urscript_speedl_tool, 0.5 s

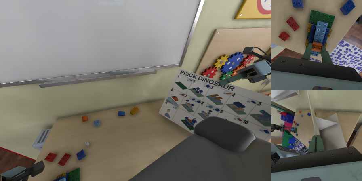R 400 244 340, -72 68 10, 56 49 67, 3. L -346 468 1, -1 100 1, 43 1 -90, 30. Base. Camera 564, 0 65 76, 100 0 0

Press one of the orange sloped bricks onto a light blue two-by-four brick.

speedl(in_tool([0.000, 0.000, 0.000, 0.00, 0.00, 0.00]), a=5) # right
rq_move(255) # right
speedl(in_tool([0.001, 0.000, 0.022, 0.00, 0.00, 0.00]), a=5) # left
rq_move(255) # left
set_base([0.000, 0.000, 0.000])
